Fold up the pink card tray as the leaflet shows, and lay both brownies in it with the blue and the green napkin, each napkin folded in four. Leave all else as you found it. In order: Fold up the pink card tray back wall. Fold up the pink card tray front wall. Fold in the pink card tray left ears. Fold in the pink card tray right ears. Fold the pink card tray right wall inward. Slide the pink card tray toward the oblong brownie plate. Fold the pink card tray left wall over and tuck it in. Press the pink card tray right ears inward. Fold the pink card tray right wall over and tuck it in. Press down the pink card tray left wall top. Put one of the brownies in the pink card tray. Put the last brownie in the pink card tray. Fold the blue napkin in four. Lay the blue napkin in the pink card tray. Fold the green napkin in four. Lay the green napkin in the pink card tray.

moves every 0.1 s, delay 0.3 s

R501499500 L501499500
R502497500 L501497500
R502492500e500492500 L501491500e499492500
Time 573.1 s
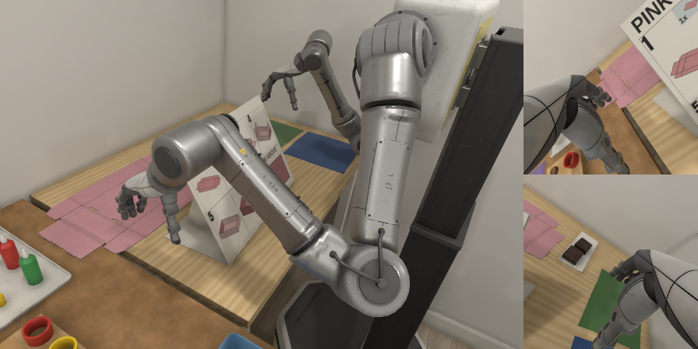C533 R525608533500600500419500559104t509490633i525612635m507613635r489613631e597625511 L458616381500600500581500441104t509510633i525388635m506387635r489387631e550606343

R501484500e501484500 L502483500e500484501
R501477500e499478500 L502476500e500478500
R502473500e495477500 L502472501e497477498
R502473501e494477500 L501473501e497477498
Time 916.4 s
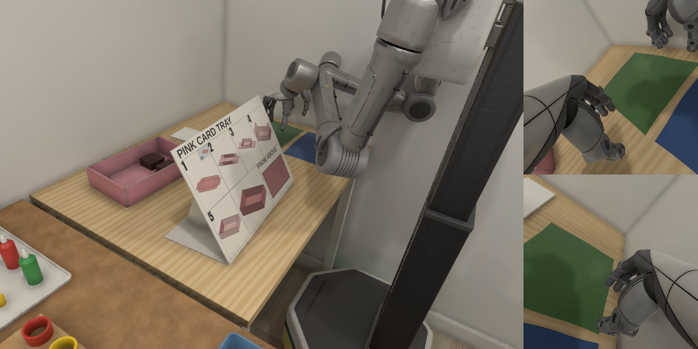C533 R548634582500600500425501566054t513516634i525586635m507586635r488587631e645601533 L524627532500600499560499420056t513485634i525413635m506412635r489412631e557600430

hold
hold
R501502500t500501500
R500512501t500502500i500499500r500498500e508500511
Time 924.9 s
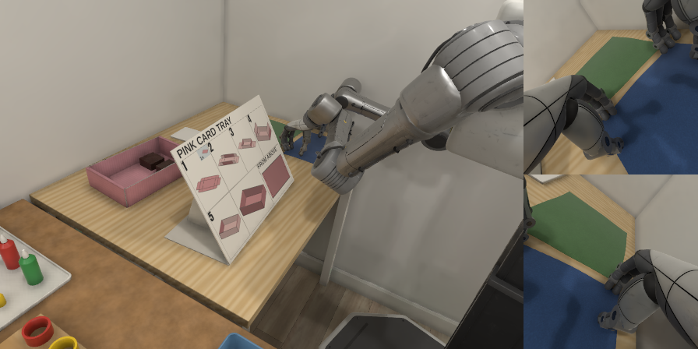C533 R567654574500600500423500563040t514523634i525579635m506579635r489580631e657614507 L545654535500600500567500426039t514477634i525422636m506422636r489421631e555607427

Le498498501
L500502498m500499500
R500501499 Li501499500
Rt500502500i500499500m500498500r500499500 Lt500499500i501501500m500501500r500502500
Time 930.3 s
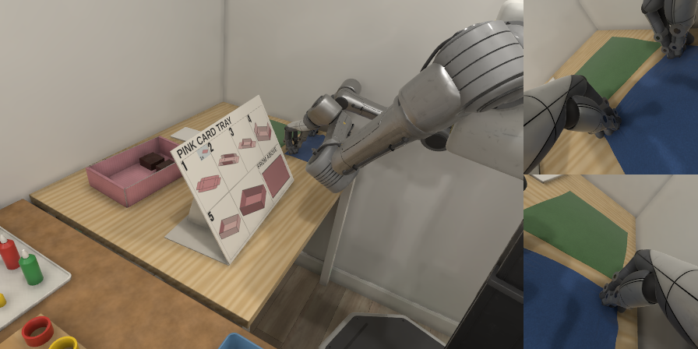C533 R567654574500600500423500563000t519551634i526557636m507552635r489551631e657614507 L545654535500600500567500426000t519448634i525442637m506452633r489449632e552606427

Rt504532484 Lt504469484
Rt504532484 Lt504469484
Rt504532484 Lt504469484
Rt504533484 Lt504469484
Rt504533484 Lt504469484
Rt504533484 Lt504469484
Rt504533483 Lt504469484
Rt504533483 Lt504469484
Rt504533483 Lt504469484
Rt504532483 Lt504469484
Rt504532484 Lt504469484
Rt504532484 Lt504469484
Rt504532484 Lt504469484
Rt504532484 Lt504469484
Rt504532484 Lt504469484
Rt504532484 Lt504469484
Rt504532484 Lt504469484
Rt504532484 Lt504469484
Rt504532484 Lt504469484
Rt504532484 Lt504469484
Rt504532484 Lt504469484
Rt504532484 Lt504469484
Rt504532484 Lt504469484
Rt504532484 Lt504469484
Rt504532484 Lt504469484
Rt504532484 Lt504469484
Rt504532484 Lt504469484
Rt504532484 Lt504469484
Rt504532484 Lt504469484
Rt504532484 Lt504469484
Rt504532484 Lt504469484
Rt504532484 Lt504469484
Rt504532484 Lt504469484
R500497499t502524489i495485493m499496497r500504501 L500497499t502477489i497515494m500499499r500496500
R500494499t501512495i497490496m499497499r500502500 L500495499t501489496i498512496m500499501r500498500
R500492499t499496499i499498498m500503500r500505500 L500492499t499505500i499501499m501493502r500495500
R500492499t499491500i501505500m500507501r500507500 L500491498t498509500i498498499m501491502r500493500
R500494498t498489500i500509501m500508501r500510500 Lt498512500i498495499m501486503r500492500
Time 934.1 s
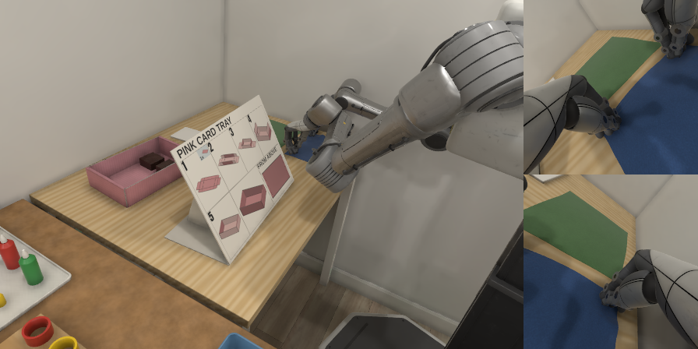C533 R567654574500600500423500563000t519551634i525558637m507552635r489552631e657614507 L545654535500600500567500426000t519447634i526441637m506451633r489448632e552606427

Rt498488500i500509499m500508500r500511500 Lt498514500i500491500m500489502r500492499
Rt498488500i499509499m500512500r500511500 L500499499t498513500i500493498m500487501r500492499
Rt498489500i500509499m500513500r500510500 Lt498512500i500487500m500488500r500491500
Rt499493500i500506500 Li500491499r500490501
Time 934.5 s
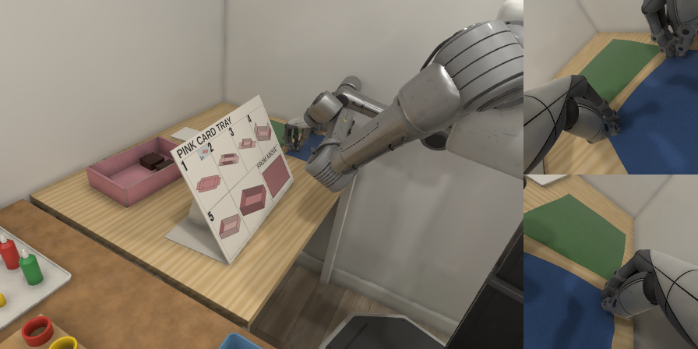C533 R567651574500600500423500563002t517542634i525562636m507559635r489560631e657613507 L545651535500600500567500426000t517456634i525441637m507442635r489440631e552606427

R500498499i500503500 Li500494500
Lt500501500
R500497499 L500498498
hold
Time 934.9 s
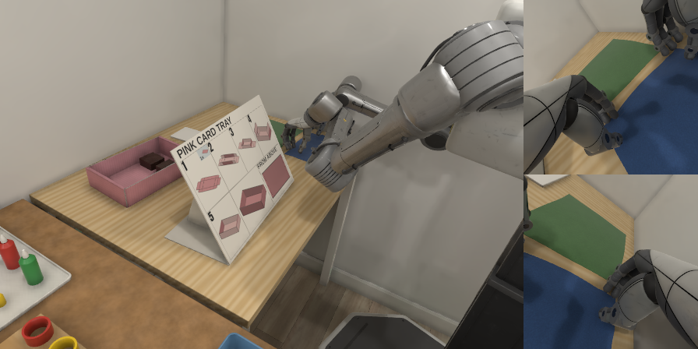C533 R567651574500600500423500563028t515529634i525573635m507573635r489573631e657613507 L545651535500600500567500426027t515471634i525428636m507427635r489429631e552606427

hold
hold
R501497499 L500498499
R501492499e499493501 L500493499e499492502
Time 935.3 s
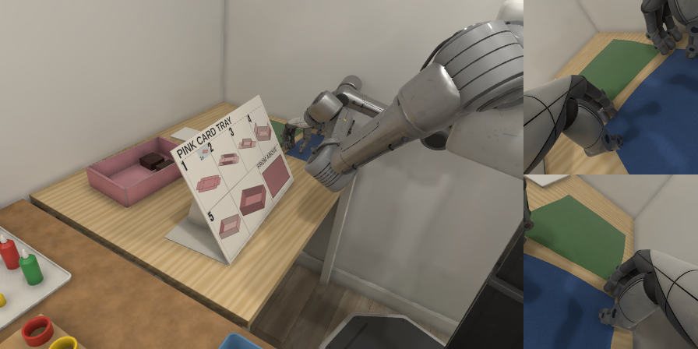C533 R567651574500600500423500563030t515528634i525574635m507574635r489574631e657613508 L545651535500600500567500426030t515472634i525426636m507426635r489426632e552606427

R500485498e498485501 L500485499e499484502
R500478498e498479501 L500478498e499478501
R500473498e498477502 L500473498e499477502
R500473499e498477502 L500473498e500477502
R500475499e498477502 L500475499e500477502
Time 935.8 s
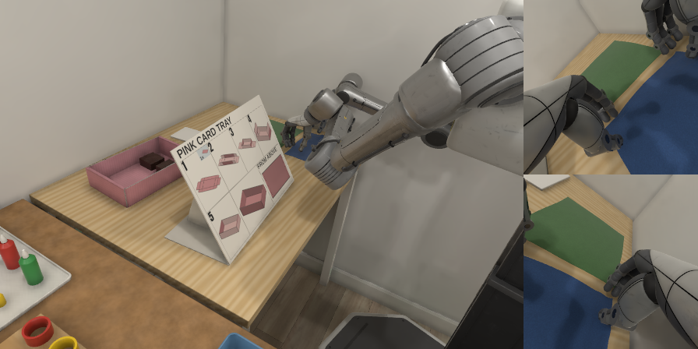C533 R567648574500600500423500563030t515528634i525574635m507574635r489574631e657611508 L545648535500600500567500426030t515472634i525426636m507426635r489426632e551603427

R500478499e498478501 L500479499e500477502
R500479499e498478501 L500479499e500478502
R500479499e498478501 L500479498e500478502
R500478498e498478501 L500478498e500478501
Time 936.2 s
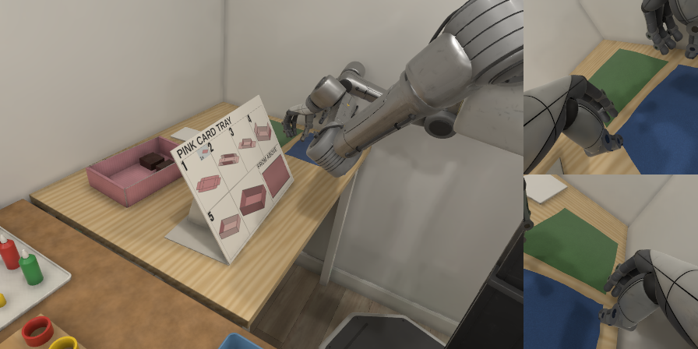C533 R567638574500600500423500563030t515528634i525574635m507574635r489574631e657601508 L545639535500600500567500426030t515472634i525426636m507426635r489426632e551594427

R500479498e498478500 L500480498e500478502
R500484498e498479499 L500484499e501478501
Re498487500 Le501486502
hold
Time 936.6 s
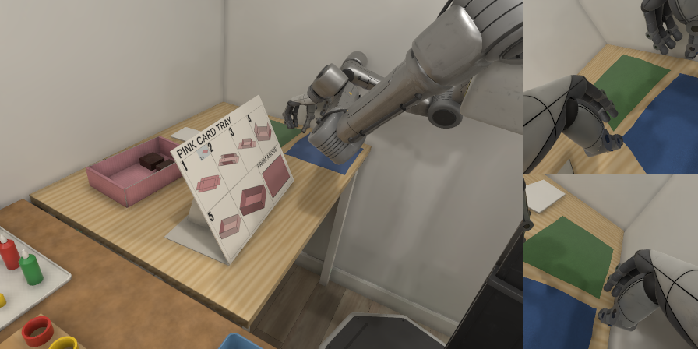C533 R567629574500600500423500563030t515528634i525574635m507574635r489574631e657593508 L545629535500600500567500426030t515472634i525426636m507426635r489426632e551585427

R500499499
hold
L500498498
L501498496
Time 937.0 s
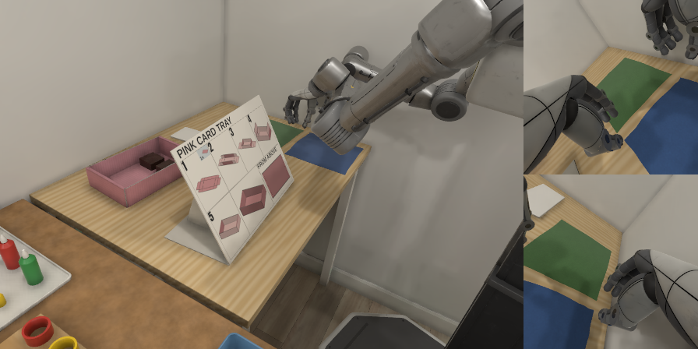C533 R567625574500600500423500563030t515528634i525574635m507574635r489574631e657587507 L545625535500600500567500426030t515472634i525426636m507426635r489426632e552580427

L507498482
L513498465
L517499455500499500500
L518499454
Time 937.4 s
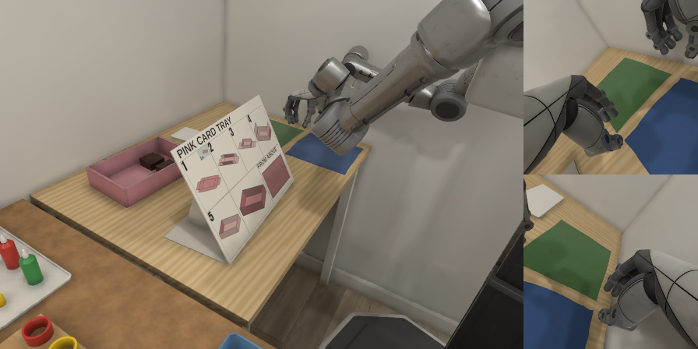C533 R567625574500600500423500563030t515528634i525574635m507574635r489574631e657587508 L545625535500600500567500426030t515472634i525426636m507426635r489426632e551580427

L518499454e503516465
L518499455499499500500e503514465
L519500455e505513465
L518500454499499500500e506512465
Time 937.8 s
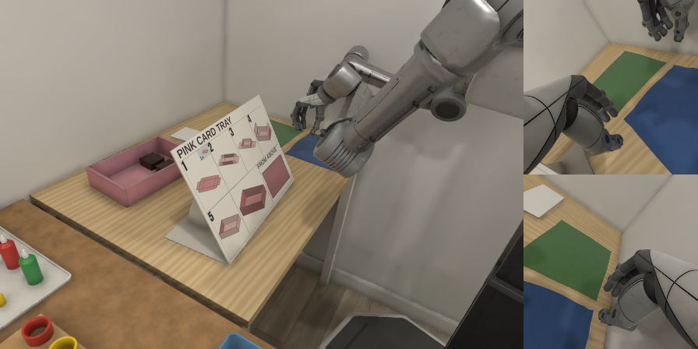C533 R567625574500600500423500563030t515528634i525574635m507574635r489574631e657587508 L552625519500600501568501426030t515472634i525426636m507426635r489425632e553588413

L518499454e507511465
L517499454500499500500e507510464
L505500453500496501500e504507461
L492501453501494502500e500504458
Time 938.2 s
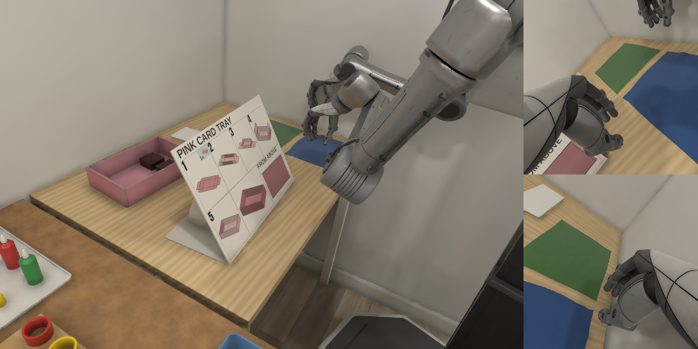C533 R567625574500600500423500563030t515528634i525574635m507574635r489574631e657587508 L558625503500600501568501427030t515472634i525426636m507426635r489425632e555594398

L484502453501493502500e497501455
L482503452502493503500e497499454
L482502453502493503500e498497453
L483502453502493503500e499495454
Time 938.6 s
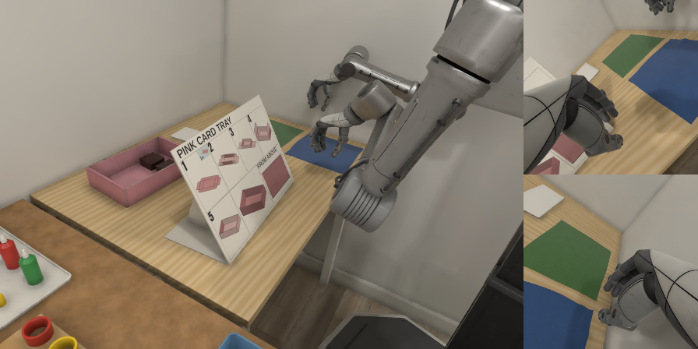C533 R567625574500600500423500563030t515528634i525574635m507574635r489574631e657587508 L561625481498600502572503431030t515472634i525426636m507426635r489425632e557597380

L483502453502493504500e499492454
L483502453502493504500e500489454
L483502454502492503500e501486454
L483503453502492503500e501484455
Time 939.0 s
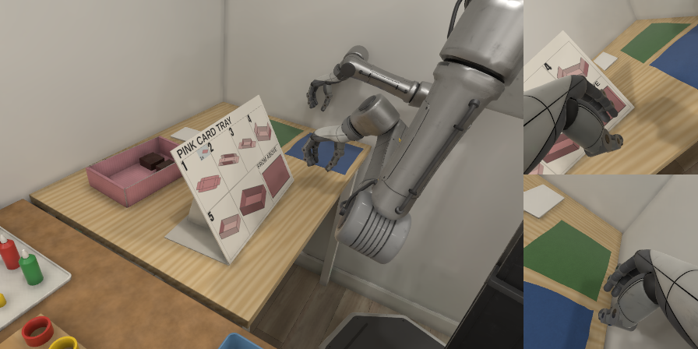C533 R567625574500600500423500563030t515528634i525574635m507574635r489574631e657587508 L553626462494600505578508438030t515472634i525426636m507426635r489425632e556596360

L483503453502493504500e502482455
L484502456502493504500e502481458
L490500471
hold
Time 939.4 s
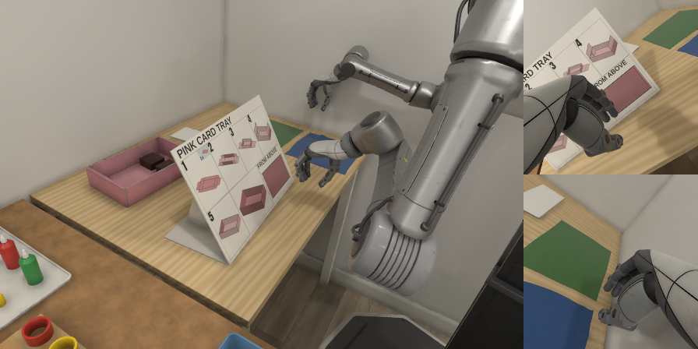C533 R567625574500600500423500563030t515528634i525574635m507574635r489574631e657587508 L545627443489599508584514448030t515472634i525426636m507426635r489425632e556590340

L500500499
hold
hold
hold
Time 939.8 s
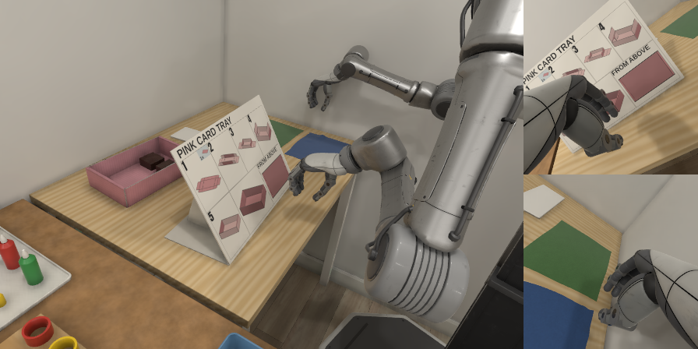C533 R567625573500600500423500563030t515528634i525574635m507574635r489574631e657587508 L541627430485598509587517453030t515472634i525426636m507426635r489425632e556584327

hold
hold
L501500500
hold
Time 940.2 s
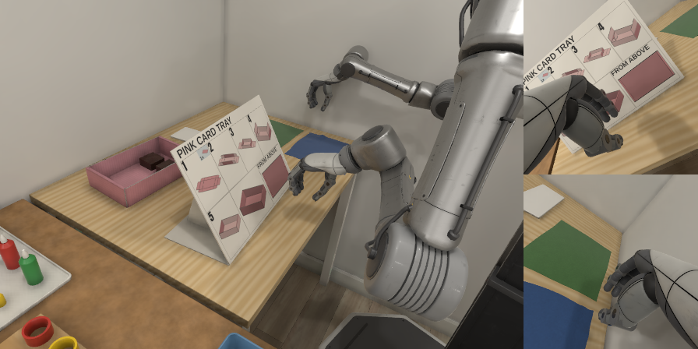C533 R567625574500600500423500563030t515528634i525574635m507574635r489574631e657587508 L541627431485598509587517453030t515472634i525426636m507426635r489425632e556585327

hold
hold
R503504492t500497500i500502500m500502500r500503500
R504508485500499501500t500499500i500501500m500501500r500501500
R505511482t499496500i500504500m500504500r500504500
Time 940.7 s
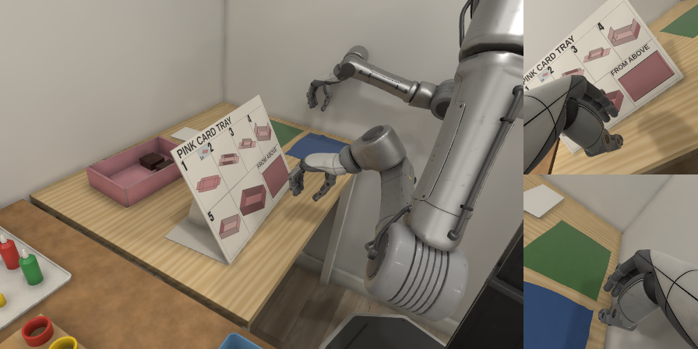C533 R567625574500600500423500563030t515528634i525574635m507574635r489574631e657587508 L541628431485598509587517453030t515472634i525426636m507426635r489425632e556585327

R505511483500499500500t500499500i500501500m500501500r500501500
R505511483500499500500t499496500i500504500m500504500r500504500
R505511483500498500500t500499500i500501500m500501500r500501500
R505511483t499496500i500504500m500504500r500504500
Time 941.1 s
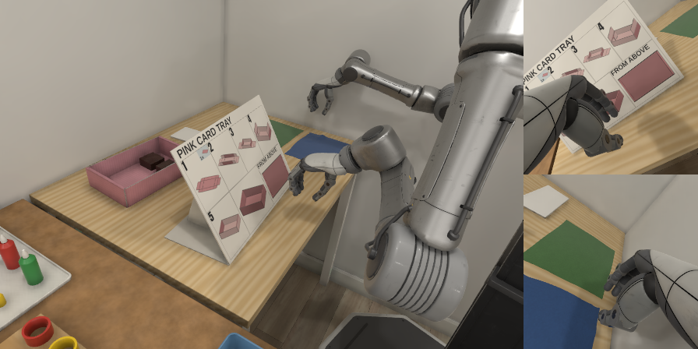C533 R568628569499600500422499563033t515526634i525576635m507576635r489576631e659590504 L541628431485598509587517453030t515472634i525426636m507426635r489425632e556585327

R505510483501499500500t500499500i500501500m500501500r500501500
R505510483t499496500i500504500m500504500r500504500
R505511483500499500500t500499500i500501500m500501500r500501500
R504511483t499496500i500504500m500504500r500504500
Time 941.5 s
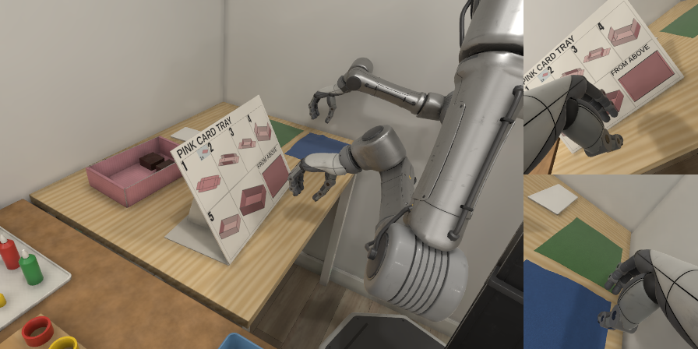C533 R570633562499600500421499561040t514523634i525579635m507579635r489579631e663592499 L541628431485598509587517453030t515472634i525426636m507426635r489425632e556585327

R505511483500498501500t500499500i500501500m500501500r500501500
R505511483t499496500i500504500m500504500r500504500
R505511483500499500500t500499500i500501500m500501500r500501500
R504510483500499500500t499496500i500504500m500504500r500504500
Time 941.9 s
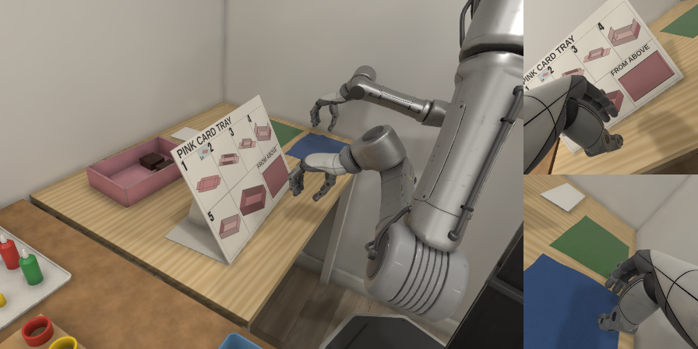C533 R571637555499600501420499560046t514520634i525582635m507582635r489583631e665595493 L541628431485598509587517453030t515472634i525426636m507426635r489425632e556585327

R505511484t499493500i500506500m500506500r500506500
R504510488500499500500t498491500i500509500m500509500r500509500
R502509493t498490500i500510500m500510500r500510500
R501508496t498489499i500510500m500510500r500511500
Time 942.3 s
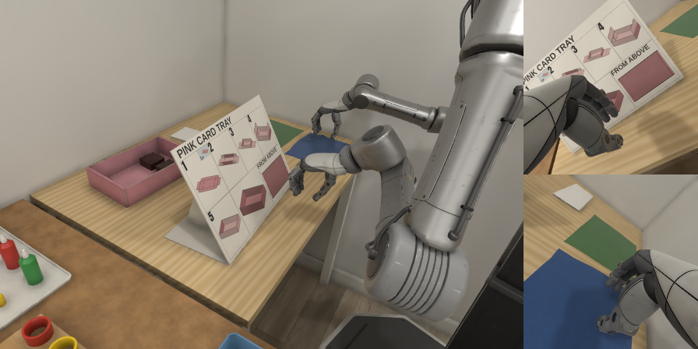C533 R573642548499600501419498559052t513517634i525585635m507585635r489586631e669597488 L541628431485598509587517453030t515472634i525426636m507426635r489425632e556585327

R502509496t498489499i500510500m500511500r500511500
R502509496t498489500i500510500m500511500r500510500
R502509496t498490500i500510500m500511500r500509500
R502509496t499493499i499504500m500508500r500508500
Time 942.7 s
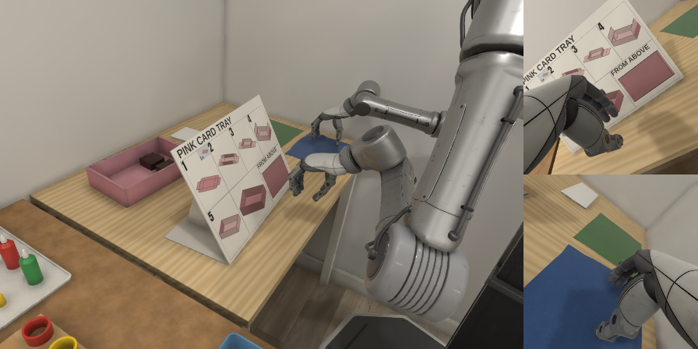C533 R574646545499600501418498558077t511505634i525598636m507598636r488598632e670598485 L541628431485598509587517453030t515472634i525426636m507426635r489425632e556585328

R502508496i500504499
R502505497
hold
R501499500
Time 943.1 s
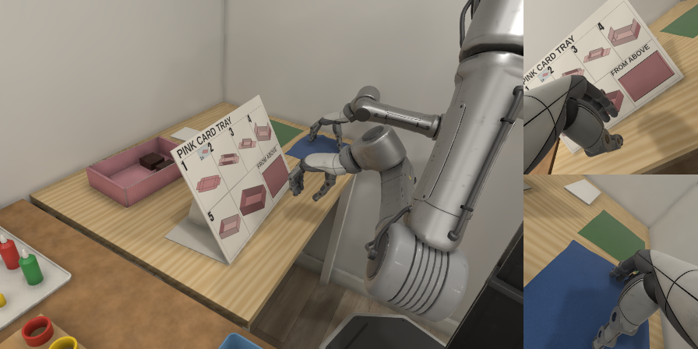C533 R574651543499600501418498558103t509492634i525610635m507611636r488611632e670599483 L541628431485598509587517453030t515472634i525426636m507426635r489425632e556585328

hold
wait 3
R502500501
hold
R501500500
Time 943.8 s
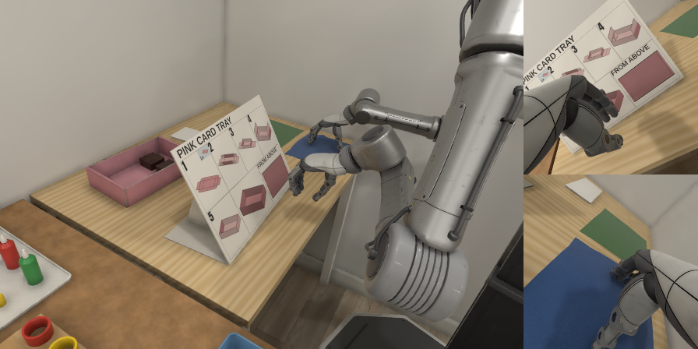C533 R574652543499600501418498558104t509490633i525612635m507613636r488613632e670599482 L541628431485598509587517453030t515472634i525426636m507426635r489425632e556585328

hold
hold
R501501499
R501502499500500501500
R501503500e502499502
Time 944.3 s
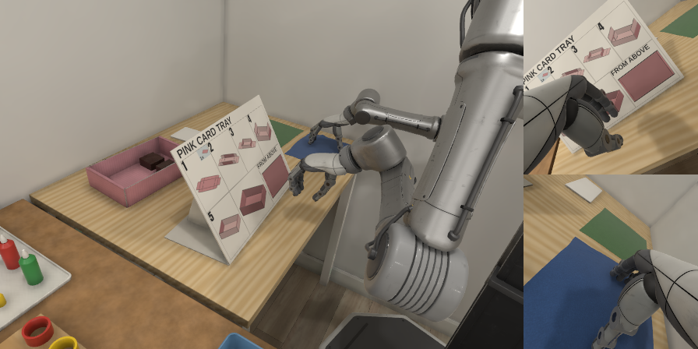C533 R574652543499600501418498558104t509490633i525612635m507613636r488613632e670599482 L541628431485598509587517453030t515472634i525426636m507426635r489425632e556585328

R501504500501500501500e503499505
R501504500e503499504
R501504499
hold
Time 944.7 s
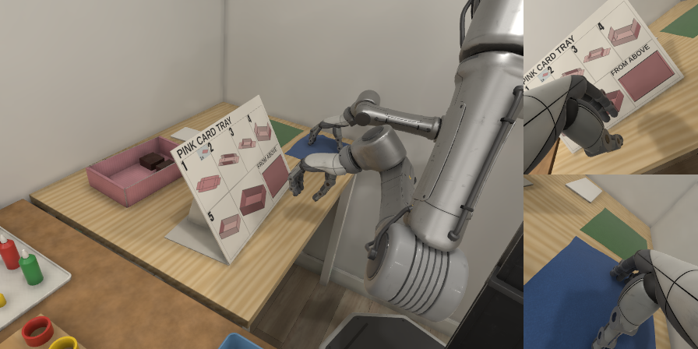C533 R574654543498600501418498558104t509490633i525612635m507613636r488613632e671599482 L541628431485598509587517453030t515472634i525426636m507426635r489425632e556585328

hold
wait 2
Rt500503501i500498501m500498500r500498500
Rr500497500
Rt501504501i500496501r500499500
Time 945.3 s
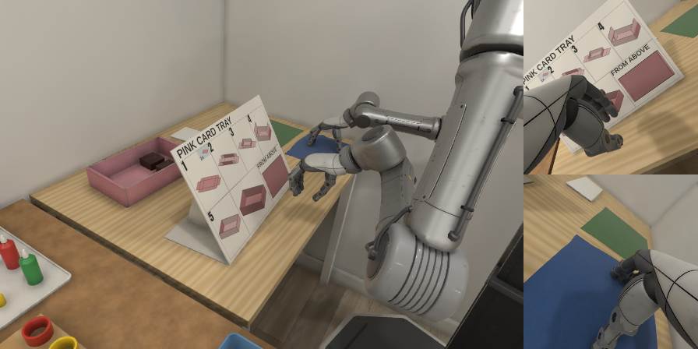C533 R574655543498600502418497558104t509489633i525612635m507613636r488613632e671599484 L541628431485598509587517453030t515472634i525426636m507426635r489425632e556585328

Rm500501500r500497500
Rt500513503i499494501m500496500r500494500
Rt500526504i499488502m499491500
Rt501536503i499484502m499489500
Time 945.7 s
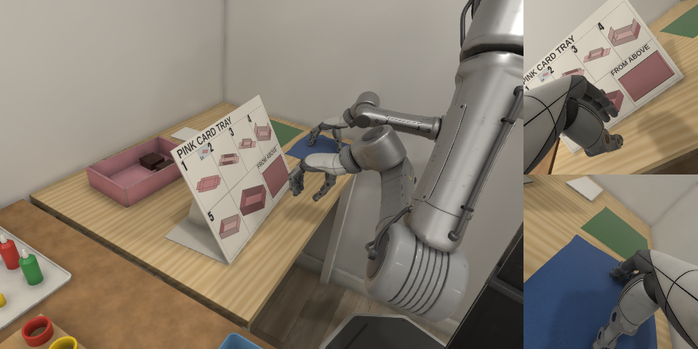C533 R575655543498600502418498558104t509490633i525609636m507611636r488611632e671599484 L541628431485598509587517453030t515472634i525426636m507426635r489425632e556585328

Rt501534501i500486501m500491500r500498500
Rt500521499i500493500r500497500
Rt498510498i500499499r500495500
Rt498500498i500502499r500495500
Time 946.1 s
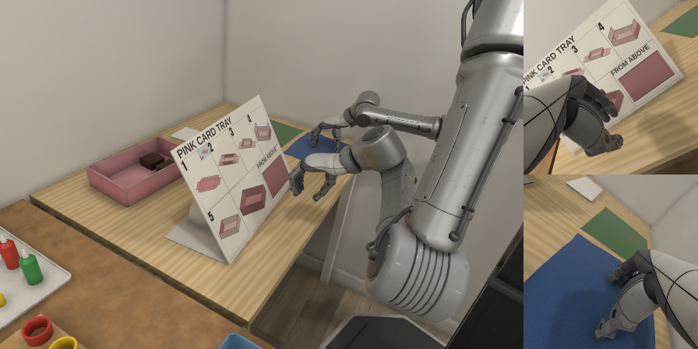C533 R575654543499600502418498558071t512510637i524594638m506601636r488605632e671598484 L541628430485598509587517453030t515472634i525426636m507426635r489425632e556585328

Rt497478497i501513498m500504500r500501500
Rt496475497
Rt496474497
Rt498484497
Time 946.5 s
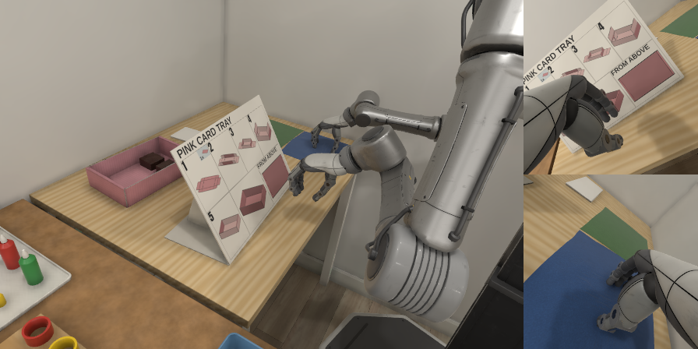C533 R574654543498600502418498558060t513519635i524591637m507598636r489600632e671598484 L541628431485598509587517453030t515472634i525426636m507426635r489425632e556585328

hold
Rt500501500m500499500
Rt501513503i500497500m500497500r500496500
Rt501520503i499493501m500495500r500494500
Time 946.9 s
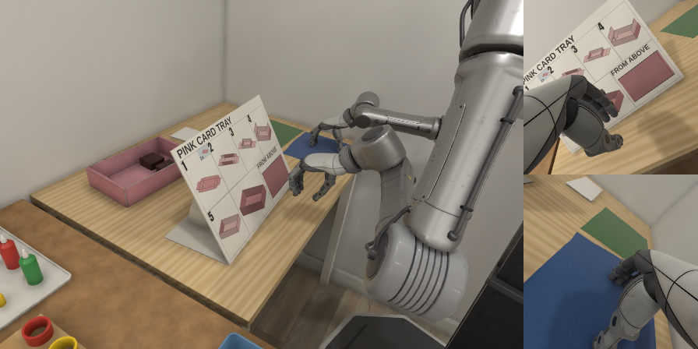C533 R574655543498600502418497558095t509491632i525602636m507602635r488603632e671599484 L541628431485598509587517453030t515472634i525426636m507426635r489425632e556585328

Rt502530502i499488501m500493500
Rt502534500i499486501m500492500r500497500
Rt501524499i500491499m500494499r500496500
Rt499496499i501505499m500498500r500501500
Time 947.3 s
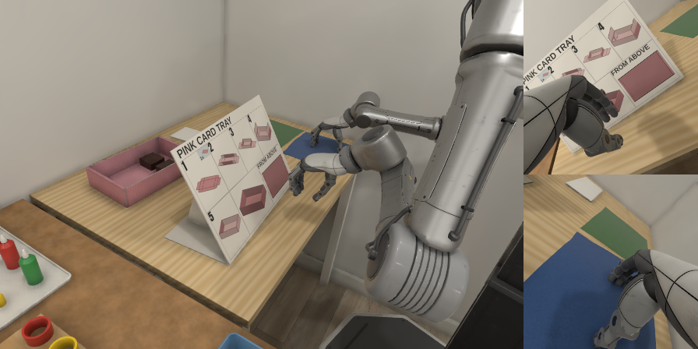C533 R575654543498600502418497558082t510500634i524597636m507598635r489598632e671599483 L541628431485598509587517453030t515472634i525426636m507426635r489425632e556585328

Rt497482499i501509499m500504500r500501500
Rt496477499i501510499m500506500r500503500
Rt497480499
Rt498486498
